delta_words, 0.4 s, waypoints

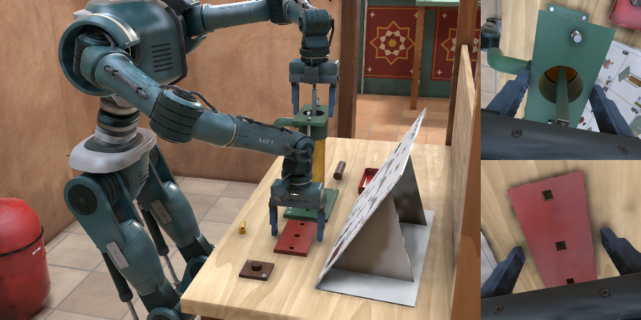R 110 663 1221, 1 100 0, -96 0 30, 94. L 163 429 1396, 0 100 0, 96 0 -29, 74. Base. Camera 681, -1 37 93, 100 3 0

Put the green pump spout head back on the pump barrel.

R down 4 tipaway 0 L left 1 down 3 tipaway 0 close 11 B500500500
